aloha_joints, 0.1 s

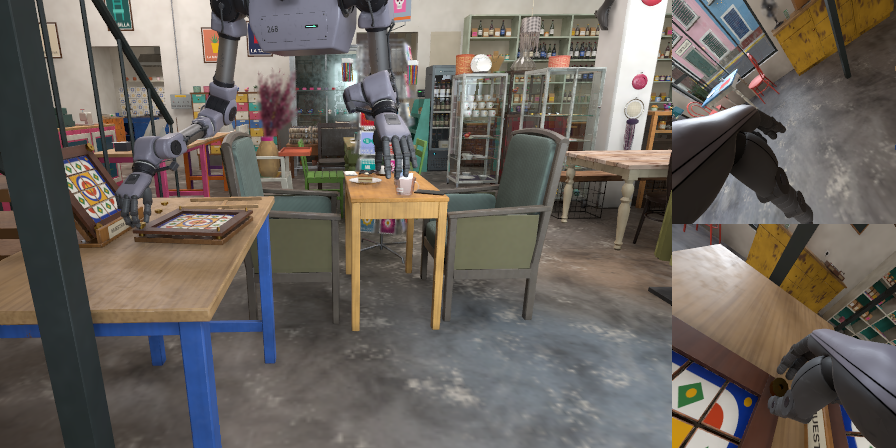R joints -19 20 95 24 -39 -8, 356 -380 841, 0 -2 -100, 99 12 -1, 33, tips 15 23 124, 23 70 125, 5 71 125, -11 40 66, -27 38 59. L joints -33 0 133 -19 -68 32, 279 320 1005, 0 0 -100, -86 -50 0, 96, tips 15 12 123, 26 -105 124, 5 -106 125, -16 -106 122, -40 -102 103. Torso joints 641. Base. Camera 1310 544 1162, -91 -31 -27, -32 95 -1
[-0.582, -0.008, 2.320, -0.334, -1.179, 0.561, 1.00, 0.015, 0.012, 0.123, 0.026, -0.105, 0.124, 0.005, -0.106, 0.125, -0.016, -0.106, 0.122, -0.040, -0.102, 0.103, -0.332, 0.348, 1.650, 0.411, -0.676, -0.144, 0.34, 0.015, 0.023, 0.124, 0.023, 0.070, 0.125, 0.005, 0.071, 0.125, -0.011, 0.040, 0.066, -0.027, 0.038, 0.059, 0.641, 0.000, 0.000, 0.000]

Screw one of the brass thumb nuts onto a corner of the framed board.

[-0.582, -0.009, 2.320, -0.336, -1.179, 0.561, 1.00, 0.015, 0.012, 0.123, 0.026, -0.105, 0.124, 0.005, -0.106, 0.125, -0.016, -0.106, 0.122, -0.040, -0.102, 0.103, -0.264, 0.487, 1.602, 0.939, -0.825, -0.792, 0.34, 0.015, 0.024, 0.124, 0.023, 0.070, 0.126, 0.005, 0.071, 0.125, -0.012, 0.040, 0.065, -0.027, 0.038, 0.059, 0.640, 0.000, 0.000, 0.000]
